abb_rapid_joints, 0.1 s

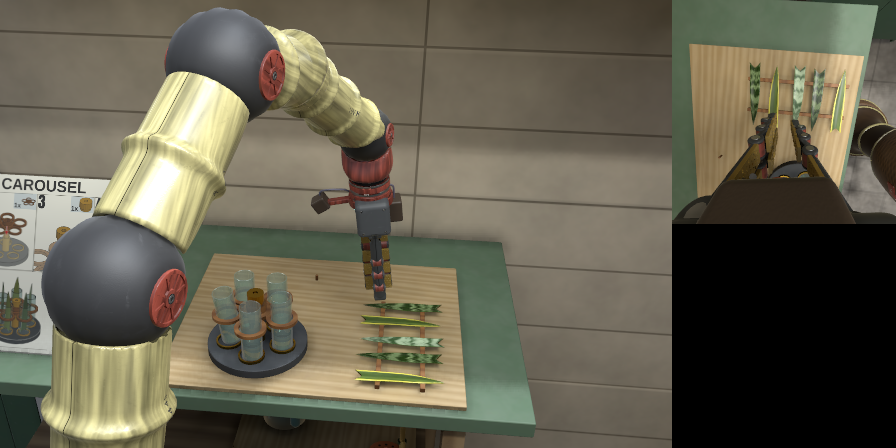R joints 41 15 29 80 -6 50 68, 495 -439 981, 1 -12 -99, -96 27 -4, 21. Torso joints 179. Camera -454 -66 1665, 83 -26 -49, -29 -96 1
MoveAbsJ [41.4,15.4,28.7,80.2,-6.2,50.5,68.2], vmax, fine, tool0;
g_MoveTo 21.4;
Set_torso [179.2];

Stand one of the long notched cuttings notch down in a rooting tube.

MoveAbsJ [46.0,22.7,26.8,73.6,-3.5,53.8,71.0], vmax, fine, tool0;
